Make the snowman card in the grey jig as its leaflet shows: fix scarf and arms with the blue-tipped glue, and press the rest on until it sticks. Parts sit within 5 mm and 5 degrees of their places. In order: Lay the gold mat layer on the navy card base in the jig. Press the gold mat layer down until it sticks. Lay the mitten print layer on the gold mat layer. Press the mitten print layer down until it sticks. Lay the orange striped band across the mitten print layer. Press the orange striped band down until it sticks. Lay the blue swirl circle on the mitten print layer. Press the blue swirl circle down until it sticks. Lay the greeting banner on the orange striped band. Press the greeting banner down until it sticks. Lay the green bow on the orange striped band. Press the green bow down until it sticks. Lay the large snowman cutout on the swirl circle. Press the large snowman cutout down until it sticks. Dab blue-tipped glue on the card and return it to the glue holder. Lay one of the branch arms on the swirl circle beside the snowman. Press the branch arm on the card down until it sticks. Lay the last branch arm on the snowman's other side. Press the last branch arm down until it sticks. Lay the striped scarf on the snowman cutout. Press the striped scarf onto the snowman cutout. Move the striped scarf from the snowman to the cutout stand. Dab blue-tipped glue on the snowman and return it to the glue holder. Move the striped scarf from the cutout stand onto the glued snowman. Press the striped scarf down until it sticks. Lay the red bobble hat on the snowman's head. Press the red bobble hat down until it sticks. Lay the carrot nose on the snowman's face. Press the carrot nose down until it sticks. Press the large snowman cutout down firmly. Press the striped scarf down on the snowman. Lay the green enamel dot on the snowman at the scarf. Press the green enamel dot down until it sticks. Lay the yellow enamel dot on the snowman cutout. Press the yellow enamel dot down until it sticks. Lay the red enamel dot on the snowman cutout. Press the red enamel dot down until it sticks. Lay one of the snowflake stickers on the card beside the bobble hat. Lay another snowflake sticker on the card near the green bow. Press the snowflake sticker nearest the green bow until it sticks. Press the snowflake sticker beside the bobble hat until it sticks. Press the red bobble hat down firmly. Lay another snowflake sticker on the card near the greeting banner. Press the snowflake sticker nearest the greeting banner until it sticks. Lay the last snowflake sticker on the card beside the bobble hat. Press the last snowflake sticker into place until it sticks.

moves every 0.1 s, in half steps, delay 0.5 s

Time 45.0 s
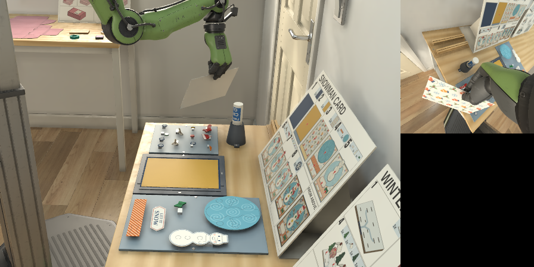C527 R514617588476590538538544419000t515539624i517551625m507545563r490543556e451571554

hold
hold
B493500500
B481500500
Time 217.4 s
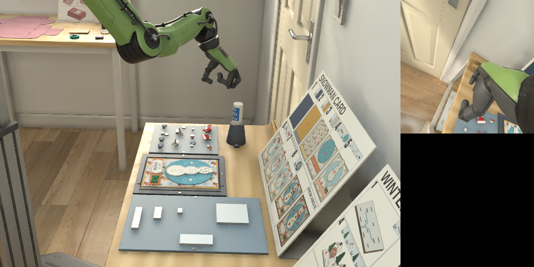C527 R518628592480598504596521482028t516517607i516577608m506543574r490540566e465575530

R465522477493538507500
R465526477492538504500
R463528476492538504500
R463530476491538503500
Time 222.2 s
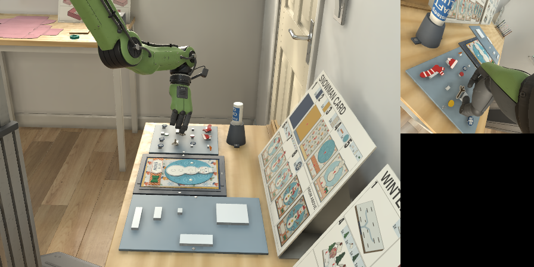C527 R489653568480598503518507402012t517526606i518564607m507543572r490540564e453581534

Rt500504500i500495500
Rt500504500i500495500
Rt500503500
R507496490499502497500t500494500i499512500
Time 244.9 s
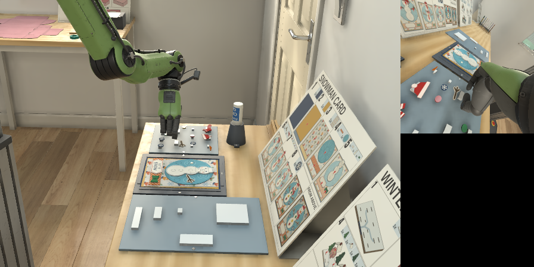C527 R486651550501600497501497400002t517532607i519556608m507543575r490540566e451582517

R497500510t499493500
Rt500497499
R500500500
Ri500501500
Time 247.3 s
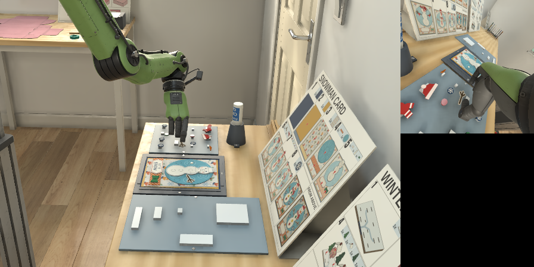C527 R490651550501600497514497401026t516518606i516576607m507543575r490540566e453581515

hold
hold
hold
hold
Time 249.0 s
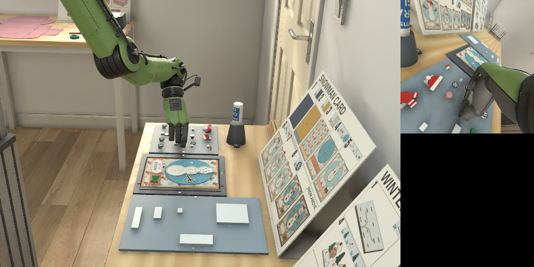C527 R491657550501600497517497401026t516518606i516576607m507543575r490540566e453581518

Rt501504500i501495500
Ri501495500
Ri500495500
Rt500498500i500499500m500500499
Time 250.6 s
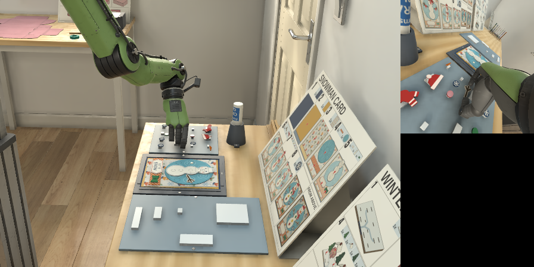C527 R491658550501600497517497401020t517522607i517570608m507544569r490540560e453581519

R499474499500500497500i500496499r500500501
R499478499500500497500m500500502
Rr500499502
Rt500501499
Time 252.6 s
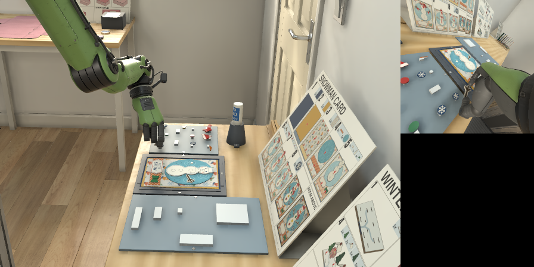C527 R472651537504600497539496408020t516522606i517570608m507544567r490541560e444581497

R500502504
hold
hold
hold
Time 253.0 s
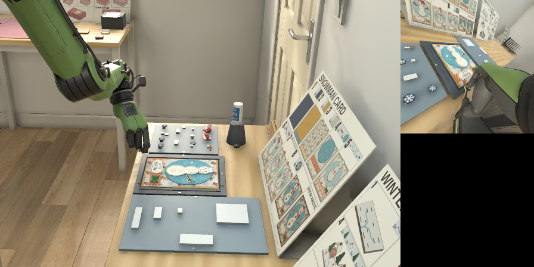C527 R462651528504600498550496413020t516522606i517570608m507544567r490541560e439581484

hold
B500500500
hold
hold
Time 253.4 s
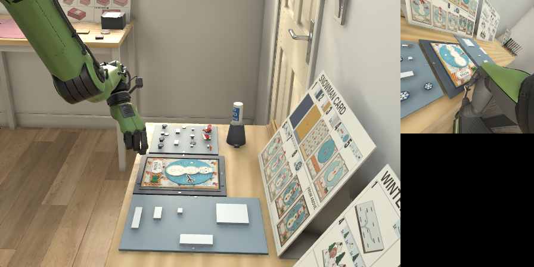C527 R462651527504600498551496414020t516522606i517570608m507544567r490541560e439581481

R508498498503490501500
R515498495504480505500
R523498492505470506500
R525496493505466506500
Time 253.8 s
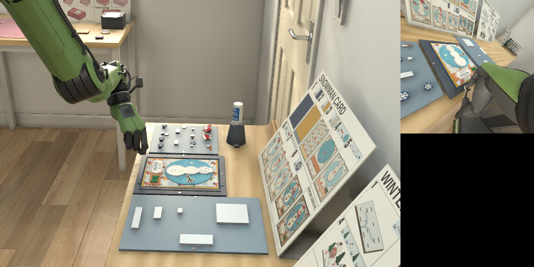C527 R462651527504600498551496414020t516522606i517570608m507544567r490541560e439581481

R526496494505462506500
R526498494504462505500
R526498494504462503500
R526498494504462503500
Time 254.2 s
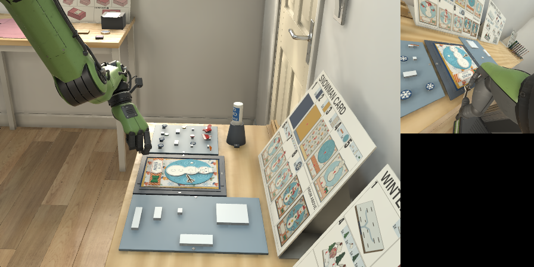C527 R463651527502600500559499419020t516522606i517570608m507544567r490541560e440581478

R526496494503460501500
R524498495501462502500
R524498495500462500500
R522498496500462500500
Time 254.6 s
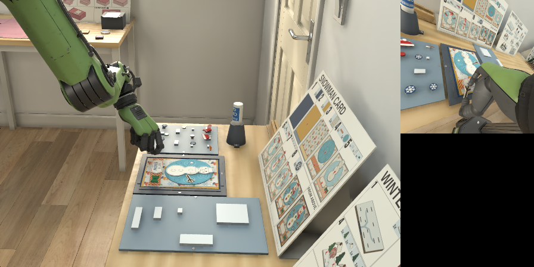C527 R469650526498600503578504437020t516522606i517570608m507544567r490541560e446581470

R522496496499462498500
R522496494499462498500
R524498495499462498500
R522500494496462497500
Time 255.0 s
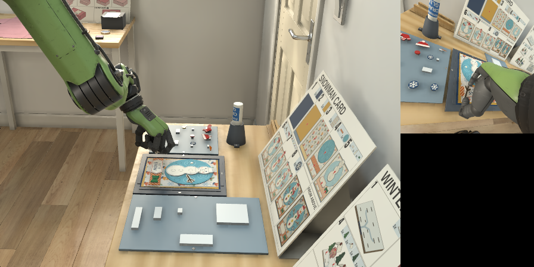C527 R474650525495600503592505461020t516522606i517570608m507544567r490541560e451578462

R522500496496462497500
R521502497496462497500
R522502496498462496500
R522502494498462496500
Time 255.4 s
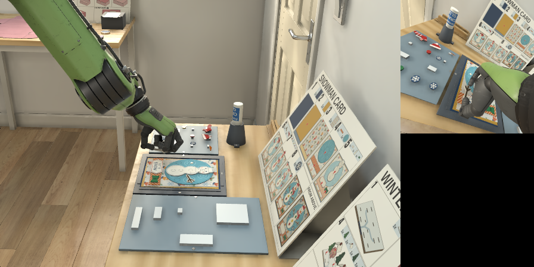C527 R479649523495600501599505488020t516522606i517570608m507544567r490541560e457575456

R521502497496462495500
R521502497496462495500
R521502497497462495500
R520502495497462495500
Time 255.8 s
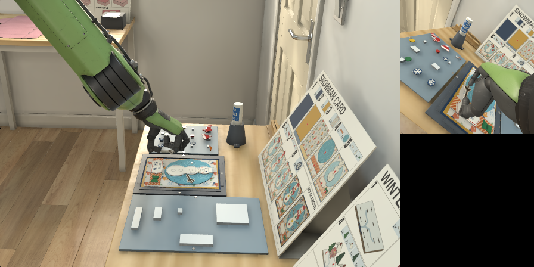C527 R483649523497600498599503515020t516522606i517570608m507544567r490541560e462571452

R520502495497462495500
R520502495497462495500
R521502497497462493500
R521502497497462493500
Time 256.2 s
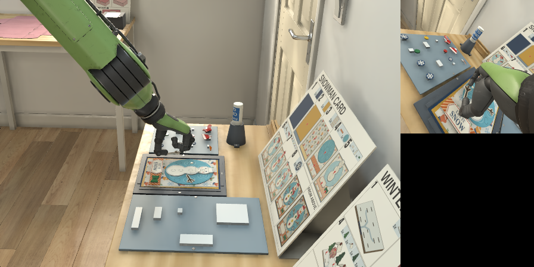C527 R488650522501600495591501541020t516522606i517570608m507544567r490541560e466567448

R519502498497462493500
R520502495497464493500
R519502498497464493500
R519504498498466492500
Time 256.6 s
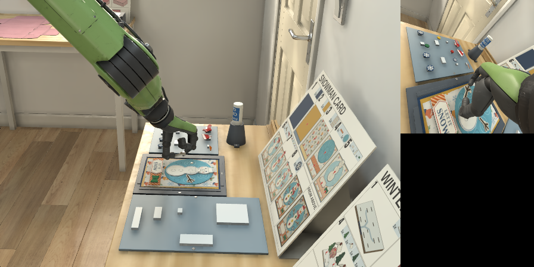C527 R492650521506600494576499565020t516522606i517570608m507544567r490541560e470562445

R514508498499472494500
R510510498498482496500
R504514500499490498500
R500516500
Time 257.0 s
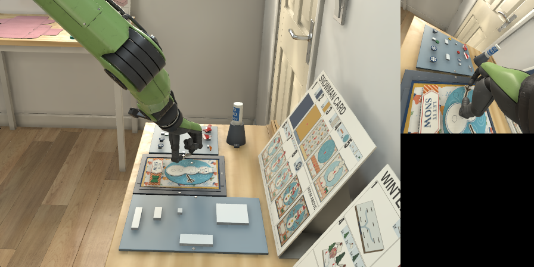C527 R497651520513599493557498582020t516522606i517570608m507544567r490541560e473559444

hold
hold
hold
Rt500501500i500497499
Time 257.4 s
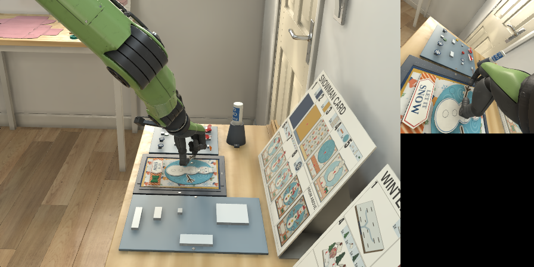C527 R500653520518598495541497591020t516522606i517570608m507544567r490541560e474558444

R498500501t500501500i500499500
Rt500499500i500501500
Rt500497500i500502500
R500500500t498496500i500504500
Rt499497500i499505500m500500503r500499503
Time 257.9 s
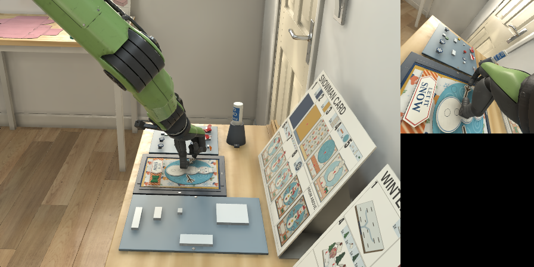C527 R500654520518598495540497592020t516522606i517570608m507544567r490541560e473559444

Rt500499500m500499505r500499504
Ri500502499m500499505r500499505
R500498500r500500503
R499494498m500500502r500500502
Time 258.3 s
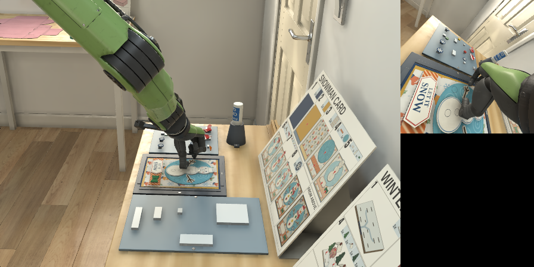C527 R499654520518598495540497592023t516520607i517571608m507544567r490541560e473559444

R498488496
R496486486499504503500
R493488477498508505500
R491490471499510507500
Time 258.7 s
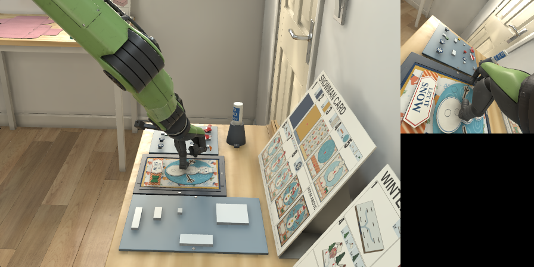C527 R499654520518598495540497592026t516518607i516576608m507543573r490540564e473559444

R491492471499510507500
R493494481500508504500
hold
hold
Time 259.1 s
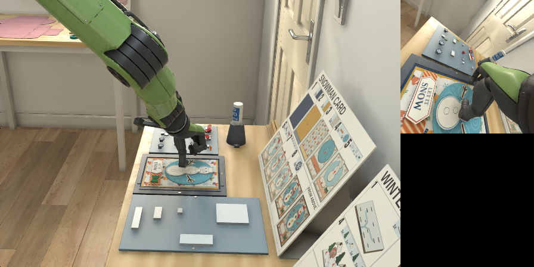C527 R499652518517598494542498591026t516518607i516576608m507543574r490540566e474557443

hold
R494512501
R490524502497502499500
R491526504
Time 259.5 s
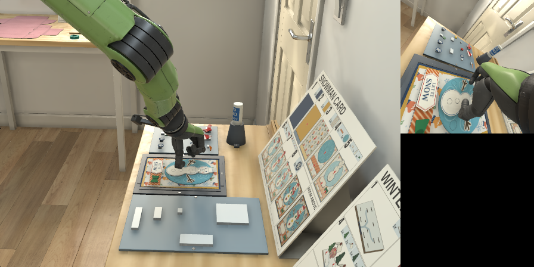C527 R497651514513599493547500588026t516518607i516576608m507543574r490540566e477553441

R495520504
R498516501
R497514499500502500500
Rt501499500
Ri500500502
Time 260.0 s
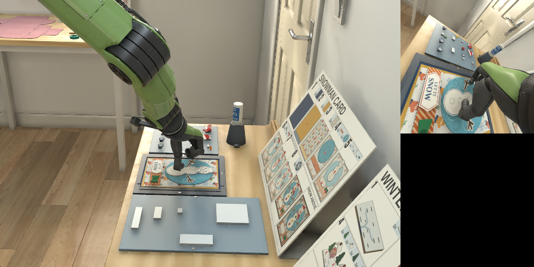C527 R496653514513599493548500588026t516518607i516576608m507543574r490540566e475556441

R502512499
Rt503498501
Rt504498501
Ri499501503
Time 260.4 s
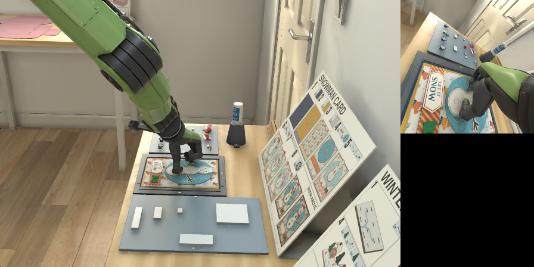C527 R496655514513599492548500587025t515519606i516576606m507543574r490540566e472559441

Ri499502503
Rt504498501
Rt504498501
Rt504498501
Ri499503503
Rt504497501
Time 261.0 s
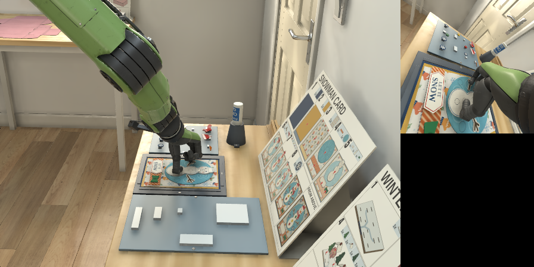C527 R496655514513599492549500587025t515519606i516575607m507543574r490540566e472559441

R502510499t503503501i500497502
R504492500497506499500t501503500i500498500
R505472502499512498500t500509498i501492498m500500498r500501498
R511468508502520499500t500515495i502486494m500500497r500500497
R512478512504530500500t501517494i503484493m500500497r500500497
R513490514505536502500t500496501i499505502m500500502r500500502
R512492516507536501500t500490504m500500502r500500503
R514496516507536501500m500500502
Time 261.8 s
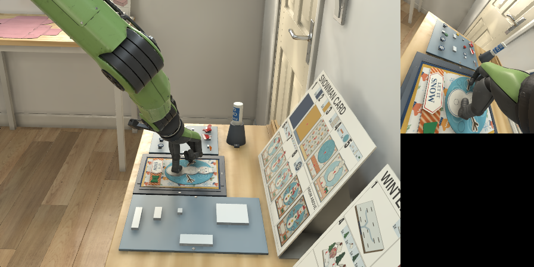C527 R496654514513599491551501586022t517521607i517573608m507543574r490540566e473558441

R515496517507536501500m500500501
R514498516506536499500
R514496516506536499500
R514498516506534499500
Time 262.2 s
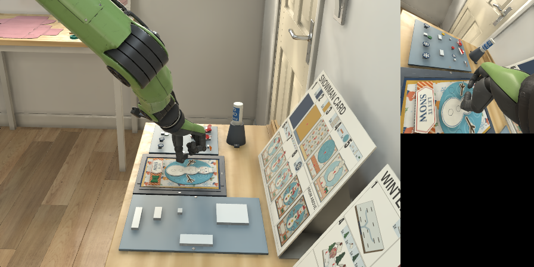C527 R498650517511599492568498574008t517530604i518564605m507543573r490540564e475557443

R516500515507534501500
R516502515507536501500
R516502515506536499500
R514502516506536499500
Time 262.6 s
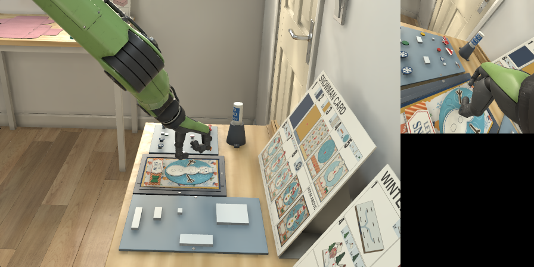C527 R501650520508599494584496554019t517523607i517571607m507543574r490540566e473560447

R514502516506534499500
R513502514504530500500
R510500511504522500500
R505500506502512499500
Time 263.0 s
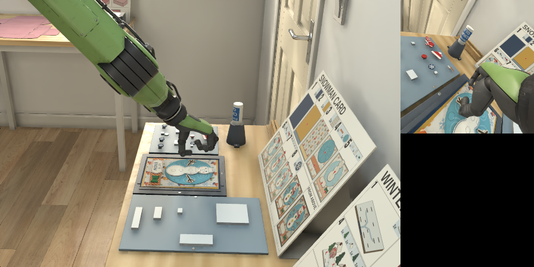C527 R504650523507600497595494530019t517523607i517571607m507543574r490540566e470564452

hold
hold
R500498500502500499500
hold
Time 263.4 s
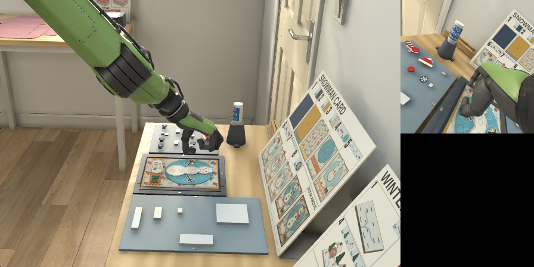C527 R507651526506600500600494508019t517523607i517571607m507543574r490540566e466568459

R500500500500500500500
B501500500
B508500499
B520500497
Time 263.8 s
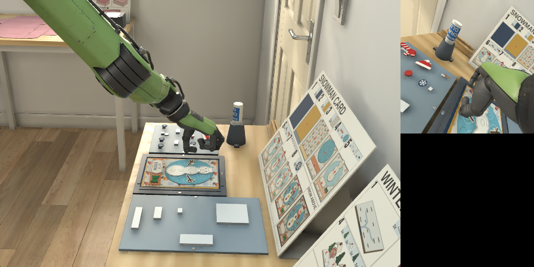C527 R507651527506600500600494504019t517523607i517571607m507543574r490540566e465569461

R499500503 B535500494
B548500492
B558500491
B563499490
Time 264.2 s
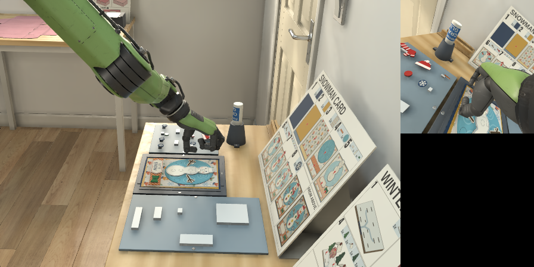C527 R507651527506600501600494504019t517523607i517571607m507543574r490540566e466568461

B563499490
B559499491
B552500493
B541500494
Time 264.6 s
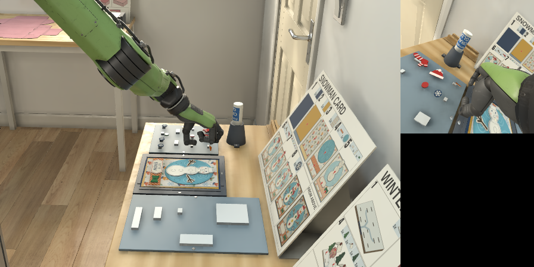C527 R507651540506600501600494503019t517523607i517571607m507543574r490540566e464568472

B527500496
B512500498
hold
hold
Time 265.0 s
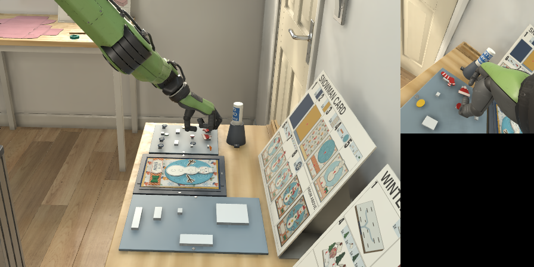C527 R507651561506600500600494500019t517523607i517571607m507543574r490540566e463568495

hold
hold
hold
hold
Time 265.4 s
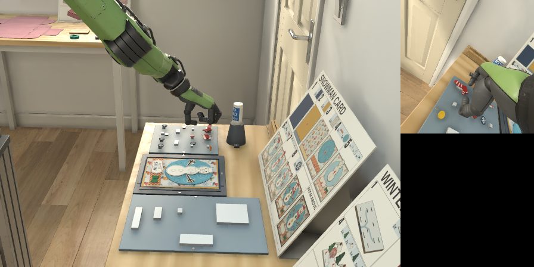C527 R507651570506600500600494499019t517523607i517571607m507543574r490540566e462568506

hold
hold
hold
hold
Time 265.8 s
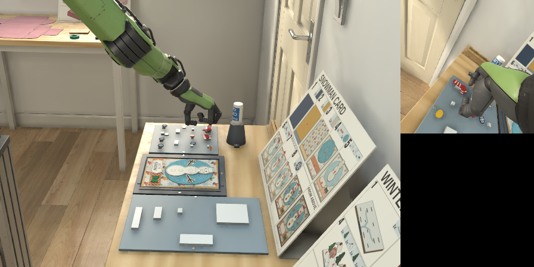C527 R507651569506600500600494499019t517523607i517571607m507543574r490540566e462568506

R509510504
R519518506499502503500
R519522506
R512520505499500503500
